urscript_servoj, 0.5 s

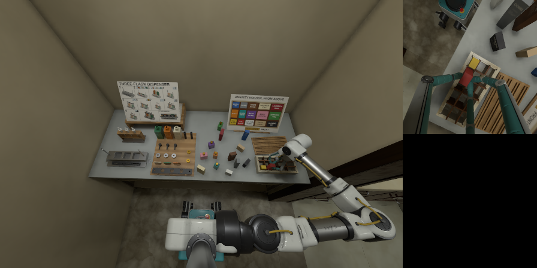R joints 87 89 -97 120 90 -80 31, 402 -465 117, -4 10 -99, 100 -1 -4, 14, tips 0 -26 200, 5 4 200, -5 4 200. Torso joints 412. Base. Camera 51 -10 1101, 50 2 -87, 3 -100 -1
servoj([1.5244, 1.5522, -1.6940, 2.0958, 1.5765, -1.3982, 0.5423])
rq_move(235)
set_thumb([0.000, -0.026, 0.200])
set_index([0.005, 0.004, 0.200])
set_middle([-0.005, 0.004, 0.200])
set_torso([0.412])
set_base([0.000, 0.000, 0.0000])

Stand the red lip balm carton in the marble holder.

servoj([1.5144, 1.5618, -1.7005, 2.0995, 1.5673, -1.3662, 0.5257])
rq_move(255)
set_thumb([0.000, -0.010, 0.196])
set_index([-0.003, -0.007, 0.195])
set_middle([0.002, -0.006, 0.196])
